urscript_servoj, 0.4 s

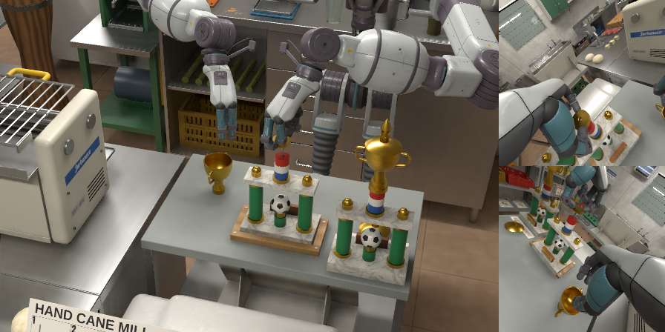R joints 87 73 -80 127 62 -60 40, 578 -269 204, 0 -1 -100, 94 34 0, 38, tips 21 28 153, 34 87 155, 9 87 154. L joints 90 24 -72 101 54 -83 52, 713 -83 278, -1 0 -100, -94 34 1, 21, tips 24 -29 133, 25 -86 135, 9 -55 79. Torso joints 552. Base. Camera 2157 236 1273, -78 -22 -58, -27 96 0
servoj([1.5181, 1.2821, -1.3972, 2.2221, 1.0820, -1.0495, 0.6913]) # right
rq_move(173) # right
set_thumb([0.021, 0.028, 0.153]) # right
set_index([0.034, 0.087, 0.155]) # right
set_middle([0.009, 0.087, 0.154]) # right
servoj([1.5642, 0.4225, -1.2521, 1.7608, 0.9339, -1.4458, 0.9080]) # left
rq_move(210) # left
set_thumb([0.024, -0.029, 0.133]) # left
set_index([0.025, -0.086, 0.135]) # left
set_middle([0.009, -0.055, 0.079]) # left
set_torso([0.552])
set_base([0.000, 0.000, 0.0000])

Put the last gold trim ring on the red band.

rq_move(174) # right
servoj([1.5566, 0.4286, -1.2529, 1.7504, 0.9230, -1.4277, 0.8965]) # left
rq_move(243) # left
set_thumb([0.024, -0.034, 0.132]) # left
set_index([0.027, -0.081, 0.134]) # left
set_middle([0.009, -0.054, 0.080]) # left
set_base([0.000, 0.000, -0.0001])
